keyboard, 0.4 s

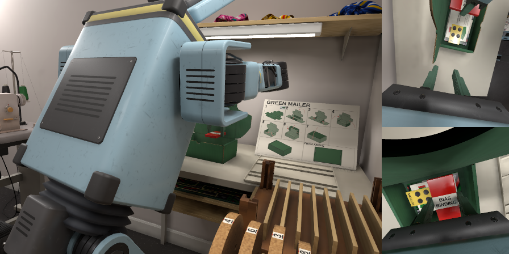R 126 226 1144, 6 99 9, 85 -1 -52, 54. L -52 106 1288, 16 98 -11, -53 -1 -85, 35. Base. Camera 335, 1 17 98, 100 -5 0

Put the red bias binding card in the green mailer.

R> f24 s3 x2
